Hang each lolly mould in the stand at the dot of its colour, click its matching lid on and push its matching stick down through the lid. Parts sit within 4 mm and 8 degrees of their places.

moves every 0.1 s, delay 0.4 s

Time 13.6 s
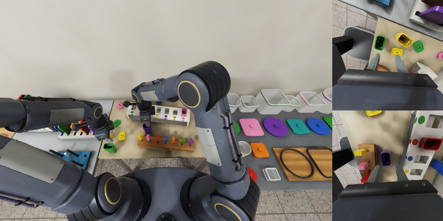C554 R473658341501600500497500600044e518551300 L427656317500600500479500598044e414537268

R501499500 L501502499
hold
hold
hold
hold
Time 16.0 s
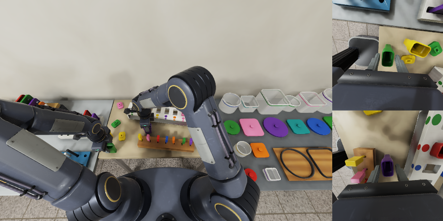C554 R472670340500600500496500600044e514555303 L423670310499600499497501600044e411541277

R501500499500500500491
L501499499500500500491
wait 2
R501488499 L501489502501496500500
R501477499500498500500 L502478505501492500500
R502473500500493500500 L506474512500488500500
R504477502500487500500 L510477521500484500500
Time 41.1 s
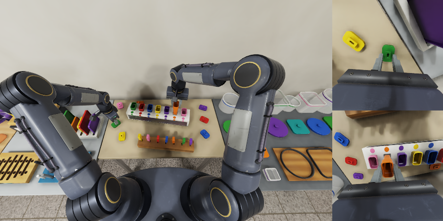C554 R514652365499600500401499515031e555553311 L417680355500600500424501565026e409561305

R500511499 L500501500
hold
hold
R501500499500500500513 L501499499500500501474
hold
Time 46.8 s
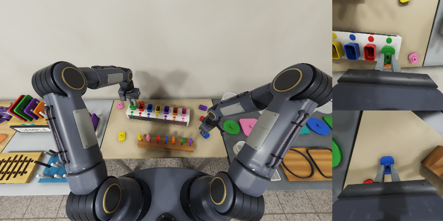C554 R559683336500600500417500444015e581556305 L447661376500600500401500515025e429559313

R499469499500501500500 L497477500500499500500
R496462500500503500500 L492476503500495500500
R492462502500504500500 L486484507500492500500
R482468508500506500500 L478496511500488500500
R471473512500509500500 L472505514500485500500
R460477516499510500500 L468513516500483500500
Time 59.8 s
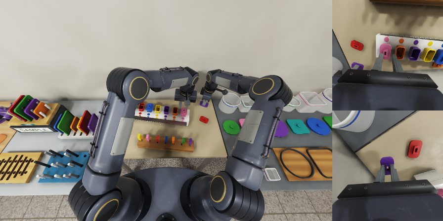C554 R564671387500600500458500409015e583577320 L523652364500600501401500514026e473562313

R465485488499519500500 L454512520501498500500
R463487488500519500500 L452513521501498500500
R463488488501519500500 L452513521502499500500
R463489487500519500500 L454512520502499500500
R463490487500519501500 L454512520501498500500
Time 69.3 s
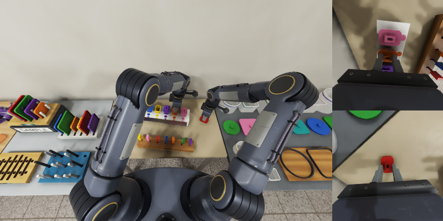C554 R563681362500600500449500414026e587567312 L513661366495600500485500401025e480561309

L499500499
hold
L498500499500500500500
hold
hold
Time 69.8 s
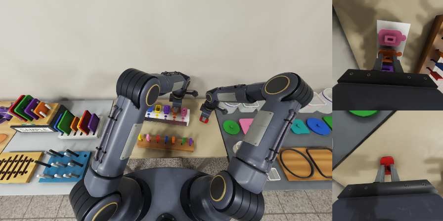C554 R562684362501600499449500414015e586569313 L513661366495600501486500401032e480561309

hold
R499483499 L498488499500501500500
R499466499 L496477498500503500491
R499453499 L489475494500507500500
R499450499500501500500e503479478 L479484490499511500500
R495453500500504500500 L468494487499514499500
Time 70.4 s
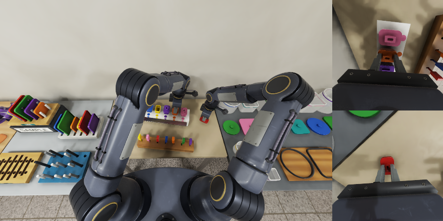C554 R562684362501600500449500414015e586569313 L513661366495600500486500401035e480561309

R489464500500507500500 L461502484499516499500
R475472502500511500500 L457507482499517500500
R462479503500514500500 L456509482499517500500e467489497
R452486505500516500500 L456511482499518499500
R446492505500516500500 L456511482499518499500
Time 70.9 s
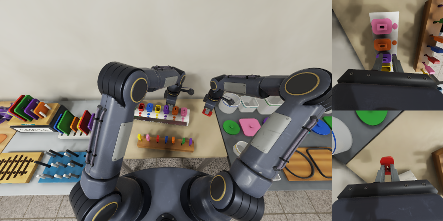C554 R562661362501600500447500415015e586557303 L504653362495600500470499404026e471553305

R444497505500517501500 L457510482499517500500
R445499504500517501500 L457510481499517500500
R444500505501517500500 L457510481499518499500
R444500505501517500500 L457510482499517499500
R444500505500517500500 L457510482500517500500
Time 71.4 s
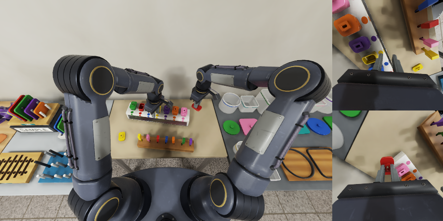C554 R541651365501600500426500432015e575553306 L481658353497600500440498420026e454546303

R446500505500517500500 L458510482500517500500
R444499505500518501500e461514513 L457511482499518499500
R445499505501518501500e461516511 L458512482499518499500
R445500505501517500500e458518509 L460514483500517500500
R444500504500517500500 L463517484500517500500
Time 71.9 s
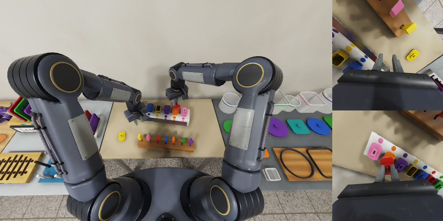C554 R511651368501600500409501459015e556557314 L457664343498600500417498444026e438544299

R446500505500517501500 L474519489500514500500
R447501505501517501500 L485520492500511500500
R460507504501514500500 L495514497
R473512502500510500500 L499507499500501500500
R487511501500506501500
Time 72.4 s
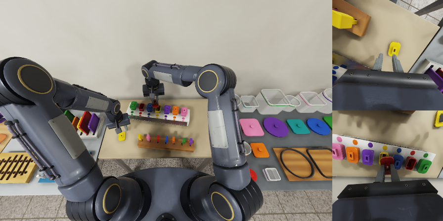C554 R476651372501600499400501496015e527568320 L433673334500600500403500477026e421547297

R497508500
R501505499
L501499499
hold
hold
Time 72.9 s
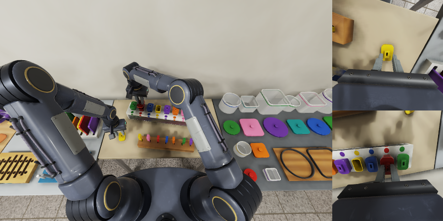C554 R460655373501600500401501515015e515578321 L431679333500600500401500484026e421549299

hold
hold
hold
R503499498 L503499499
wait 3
R502504500 L501502499
R504507500 L502504499
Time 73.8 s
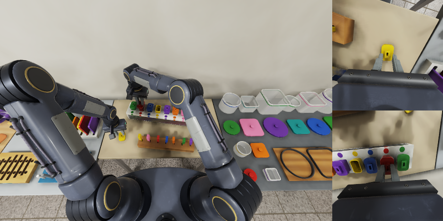C554 R460657373500600500401500515015e515578321 L431678333500600500401500484026e421549300

R503510500 L502505499
R502511500 L502505499
R501513499 L501506499
R502515499 L501506500
R502514499 L501505500
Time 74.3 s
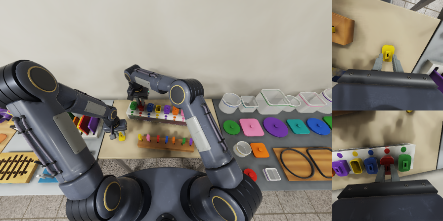C554 R461658373500600500401500515015e516578321 L432680332500600500401500484026e421550301

R503513498500500499511 L500504500500500500474
R503507498 L500502500
R503501498
R503499498
hold
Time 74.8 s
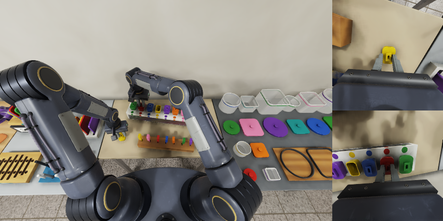C554 R461662374500600500401500515015e515580323 L432683333500600500401500484026e422553305

hold
hold
hold
hold
R501487499
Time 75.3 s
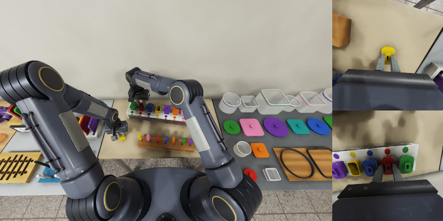C554 R461662374501600500401501515026e515579322 L432683333500600500401500484015e422552304

R502476497500500500503
R508473490
R516478482
R524484473500499501500
R531490465e535465488 L501497499
R534495462499499500500 L503487500
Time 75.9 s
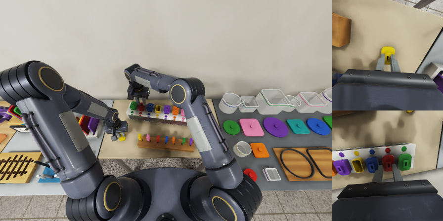C554 R463654372501600500401501515029e518574320 L432684332500600500401500484015e422552304

R535497461 L507475503500501500500
R535498460500499500500 L518468511500503500500
R535499460500499500500 L529468519500505500500
R535499461499499500500 L536472523500506500500
R535499461499499500500 L540474527500506500500
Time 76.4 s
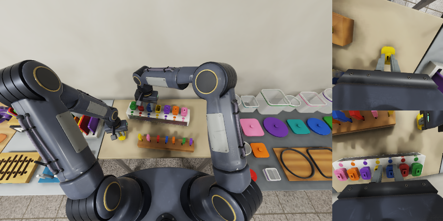C554 R476649356500600500401500514029e531558314 L432680333500600500401500484015e422551302

R534499461 L542476527500507500500
R533499461499499499500 L542478527500507500500
R533502462 L543477528500507500500
R529507467500499500500 L541478527500507500500e516507515
R522513475 L542478528500507500500e517509516
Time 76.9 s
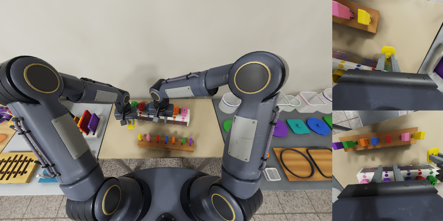C554 R495649335499600500401499512029e547544301 L450664345500600500400500494015e427546298

R512516486 L541481527501507500500
R505513493 L540487526501507500500
R502507497 L536495523500506500500
L525507516500504500500
L513515509
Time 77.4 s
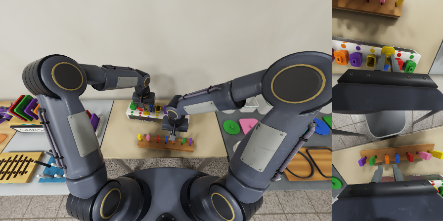C554 R509653319500600500401500511029e557538291 L473652360500600499400500507015e437549305

L505515503501501499500
L501510500
L499505499
L499502499
hold
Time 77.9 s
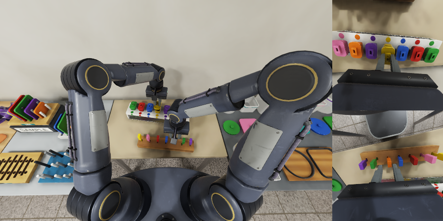C554 R510656318500600500401500511029e556538292 L487654370499600499401500515015e447556314

hold
R500500499
hold
hold
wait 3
R499500499 L499499499
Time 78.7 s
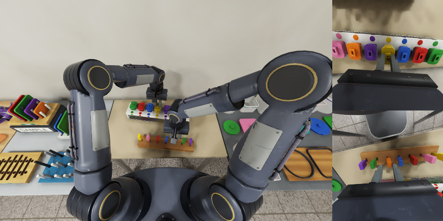C554 R510656318500600500401500511029e556539292 L487657370500600500401500516015e447558315

hold
R499500500
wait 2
R500502498500499500500 L500505499500499500500
R499506498 L500510499
R499508499500499500500 L499511499
R500508499 L500509499
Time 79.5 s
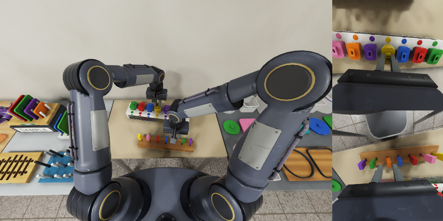C554 R510656318500600500401500511029e555539292 L486656370500600500401500516015e447558315

R500509499 L500512499
R500510499 L500514499
R500509500 L500515499
R500507500500500499471 L500514499500500500511
L500508499
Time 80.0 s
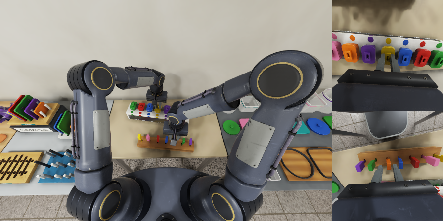C554 R510660318500600500400500509029e554540294 L486661370500600500401500515015e448559317

R500500500500500500500 L500502499
L500501499
hold
L500501498
hold
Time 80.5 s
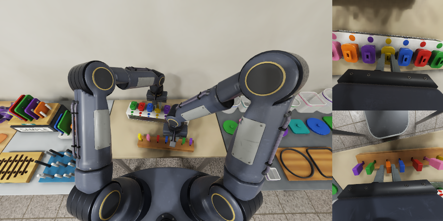C554 R510664318501600500400501509013e550541298 L487661370500600500401500515015e448560317

R500500499
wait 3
R500486499
R500472499 L500499498
R500462500 L499488496
R500458501 L498476493500500500503
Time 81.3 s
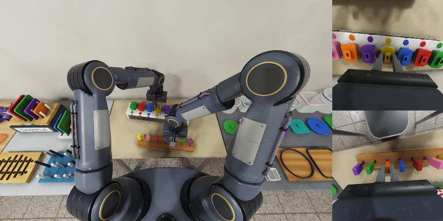C554 R510664318500600500400500509012e551541297 L486661370500600500401500515025e448559317

R501462506 L492475481500499500500
R501469514 L485481468
R501475525500501500500e508502502 L480489458500499500500
R502479534 L477495451
R504485541500501500500 L476499449499498500500
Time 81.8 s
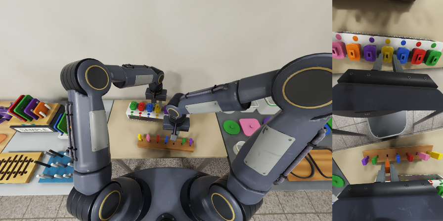C554 R509646318500600500400500509012e558536287 L485655368500600500401500515026e447556314

R504488545 L476500449
R504490548501502500500 L476500448
R504491549 L477502450500498501500
R504493548500502500500 L482507460
R504495544 L488511473499499500500
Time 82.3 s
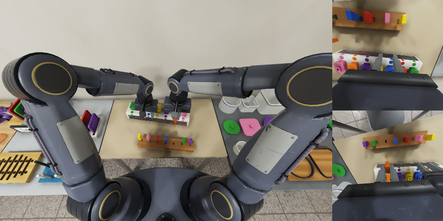C554 R511634336500600499401500511012e562537288 L474651343500600500401500512029e437543298

R504502534501501500500 L494510487
R502508522 L499506496
R501509510
R500508502 L500500499
R500505498
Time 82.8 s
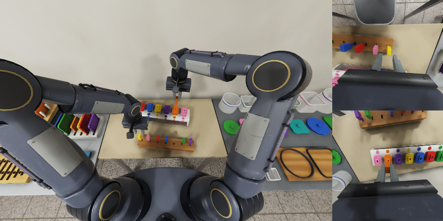C554 R513631362500600499401500514012e558545302 L464655323500600500400500509029e430537284

R500502498
hold
hold
hold
R501507500500501499500 L501503499
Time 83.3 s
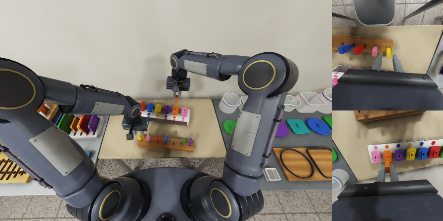C554 R514635366500600500401500514012e556548306 L464656322500600499400500509029e431537285

R501515501500502499500 L501506498501501500500
R500522500 L501508499
R501526499 L500508499
R501530499 L500510499
R501532499 L500510499
R501528500 L500508499
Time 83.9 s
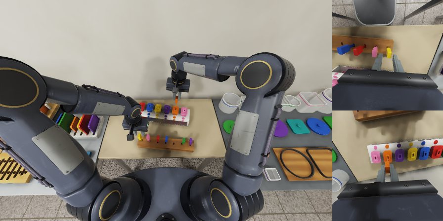C554 R514639366501600500401501515012e555549307 L464657322500600500401500510029e431538286

R501523499 L500507499
R501513499
hold
hold
hold
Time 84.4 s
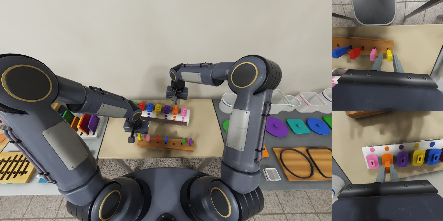C554 R514653366501600499401501516012e553554312 L464663322500600500401500510029e433539290

hold
R501503499500500500518 L501499499500500500471
R501500499
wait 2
L500500499
hold
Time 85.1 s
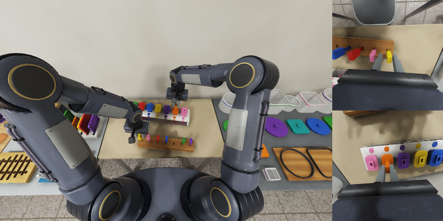C554 R514654367500600500401500516012e553554313 L464664322500600500401500510029e434540291

hold
hold
R500486499 L500486499
R500475497e506492492 L500471499
R504475487 L500460499
R509484476 L501456501
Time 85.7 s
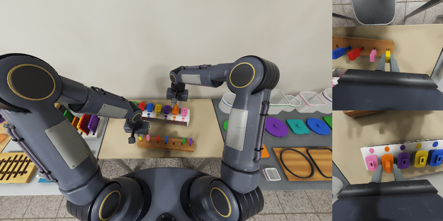C554 R514655366500600500401501516030e553554313 L464663322500600500401500510012e434540291

R514492464500499500500 L505459509
R517499455500498500500 L509468517
R519503452500498500500 L514476528500501500500
R519504451500498500500 L518480537500502500500
R519504451 L520485542e511510531
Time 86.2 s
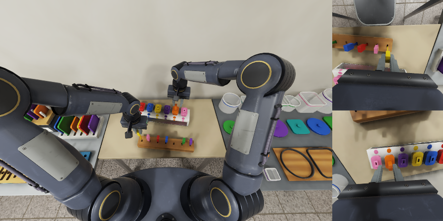C554 R516646361500600500401500516030e557549306 L464648322500600500401500510012e428535278

R518504451499498500500 L521489544500501500500
R517506452 L521492545500501500500
R516510456500499500500 L522493544501502500500
R512516467500499500500 L522494544
R507519480 L521495543501502500500
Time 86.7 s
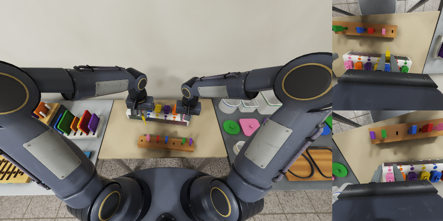C554 R525647336500600501401500512030e566539289 L472634339500600500401500512012e431537285

R503514491 L515502534
R500507497 L510508522
L504509510
R500500499 L501508502
L500505499
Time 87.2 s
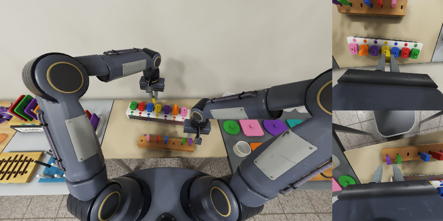C554 R533654316500600500400500510030e569536280 L484631364500600499401500515012e442547303

hold
L499500499
hold
hold
hold
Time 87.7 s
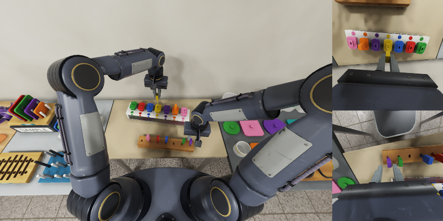C554 R533656315500600500400500510030e569536282 L487635370500600500401500516012e446551308

R499503499 L499507499
R499506498 L499515499500499500500
R499508498 L499522499
R499508499 L499526499
R499509499 L499531499
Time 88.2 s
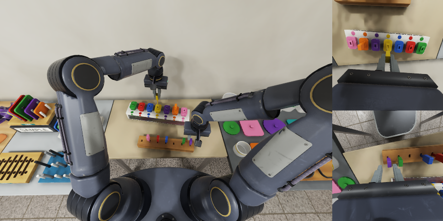C554 R533656315500600500400500510030e569536282 L487636370500600500401500516012e446551309

R500510500 L499531499
R500509499 L499528499
R500506499500500500470 L499522499500500500518
R499503499 L499511498
L499501498
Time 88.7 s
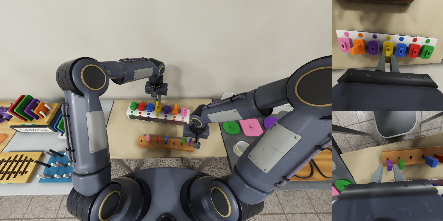C554 R532661315500600500400500510030e567538286 L486648370500600500401500515012e447554312

hold
R500499499
L500498499
hold
hold
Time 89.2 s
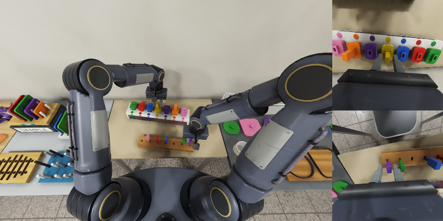C554 R532664315500600500400500510023e565539289 L486655370500600499401500515030e448557314

hold
R500485499 L500487499
R500470500 L500476498
R498461501 L498475489
R496460504 L495483478
R491463513 L492492466500499500500
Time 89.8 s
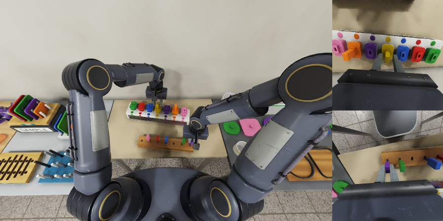C554 R533663315500600500400500510012e565539289 L486654370500600499401500515030e447557314

R485468522 L490499456500498500500
R480474531500501500500 L489502453
R476478537 L490503452500499500500
R474481541500501500500 L490503451500499499500
R474484541500501500500e485511533 L489504452500499499500
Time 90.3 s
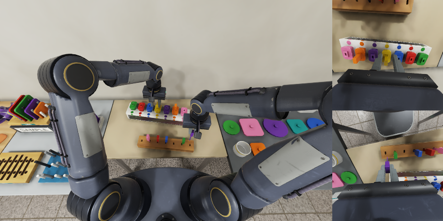C554 R530643320500600500400500510012e571534275 L484645359500600500401500514030e444549306

R474486541501501500500 L490507454500499500500
R474486543501501500500 L491511456499498501500
R473487542501501500500 L493515469
R474491541 L496518482
R477497537500501500500 L499514491
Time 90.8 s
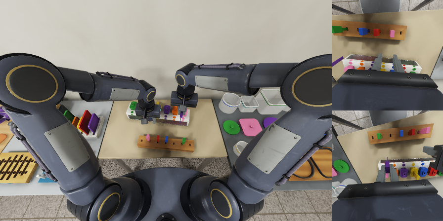C554 R517632341500600499401500512012e565538287 L478648333501600501401501511030e437539291

R481504530 L500507497
R487512520501501500500
R493517511
R498515504
R500510500
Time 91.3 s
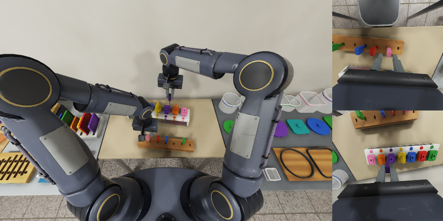C554 R503628363501600499401501514012e552547304 L476656321500600500400500510030e437537287

R501505499
R501502499
hold
hold
hold
